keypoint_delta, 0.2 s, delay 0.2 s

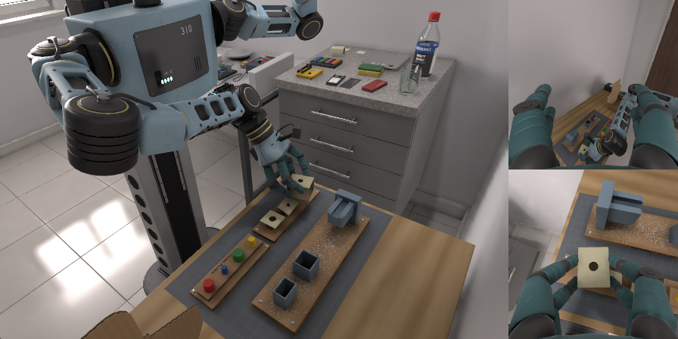R 66 467 573, 52 82 -23, -40 0 -92, 35, tips 19 -25 130, 19 26 131, -19 26 131, -19 -25 131. L 49 20 722, -2 9 -100, -100 -4 1, 112, tips 19 66 131, 19 -66 131, -19 -66 131, -19 66 131. Base. Camera 534, -4 59 81, 100 7 0

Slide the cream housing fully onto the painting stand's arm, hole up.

R485490434490500536530500557t500515496i500476491m500475491r500524491 L500500500500500500500500500
